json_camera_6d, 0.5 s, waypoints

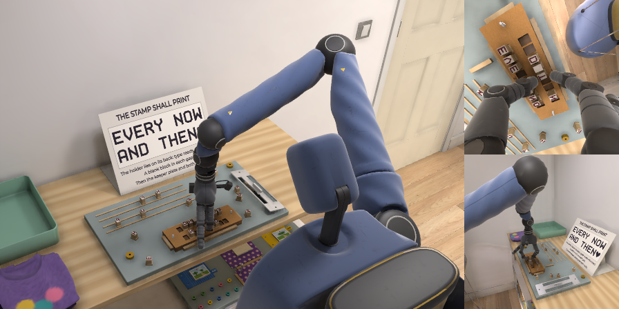R -91 215 1770, -5 81 58, 8 58 -81, 71, tips 0 -18 176, 15 25 178, -15 126 155. Base. Camera 1310, 6 -80 -60
{"arm": {"position": [-0.091, 0.215, 1.770], "rotation": [0.995, -0.004, 0.096, 0.080, 0.583, -0.808], "gripper": 0.071, "thumb": [0.000, -0.018, 0.176], "index": [0.015, 0.025, 0.178], "middle": [-0.015, 0.126, 0.155]}, "base": [0.000, 0.000, 0.000]}

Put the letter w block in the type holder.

{"arm": {"position": [-0.106, 0.181, 1.791], "rotation": [0.813, -0.311, 0.493, 0.581, 0.497, -0.645], "gripper": 0.071, "thumb": [0.000, -0.018, 0.176], "index": [0.015, 0.025, 0.178], "middle": [-0.015, 0.126, 0.156]}, "base": [0.000, 0.000, 0.000]}
